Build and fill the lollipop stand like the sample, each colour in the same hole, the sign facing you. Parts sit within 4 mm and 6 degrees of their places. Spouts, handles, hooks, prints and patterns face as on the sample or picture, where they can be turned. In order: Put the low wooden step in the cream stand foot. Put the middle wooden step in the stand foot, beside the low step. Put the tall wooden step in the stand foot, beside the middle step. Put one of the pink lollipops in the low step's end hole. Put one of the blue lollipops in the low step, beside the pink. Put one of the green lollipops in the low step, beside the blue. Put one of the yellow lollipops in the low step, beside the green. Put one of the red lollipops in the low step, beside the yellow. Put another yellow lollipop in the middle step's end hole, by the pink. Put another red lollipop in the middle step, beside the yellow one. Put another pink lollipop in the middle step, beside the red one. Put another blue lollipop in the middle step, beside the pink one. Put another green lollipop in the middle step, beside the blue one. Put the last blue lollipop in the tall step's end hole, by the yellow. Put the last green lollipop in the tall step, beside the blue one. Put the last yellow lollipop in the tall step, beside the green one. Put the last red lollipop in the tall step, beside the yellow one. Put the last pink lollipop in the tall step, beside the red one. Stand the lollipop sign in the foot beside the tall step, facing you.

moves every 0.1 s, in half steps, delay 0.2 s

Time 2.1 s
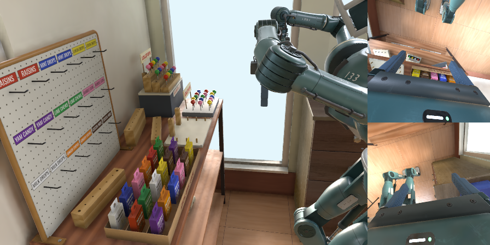C526 R597600575500600501524500597110e668566583 L557597480500600500475500403110e546550406

hold
B502500497
B508498488
B517496476
B526494464
B534493453
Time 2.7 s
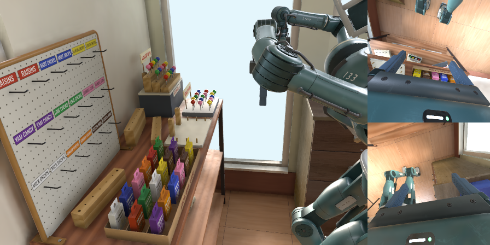C526 R598599577500600501528499596110e670566584 L556597484499600500472500404110e542550410

B541491443
B547489435
B551487428
B554486423
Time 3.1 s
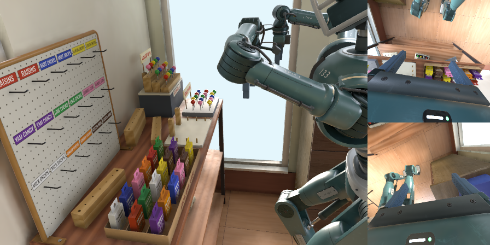C526 R604600593500600501545499589110e675566586 L545597509500600500455500411110e521550435

B555486421
B556486419
B556486420
B554486424
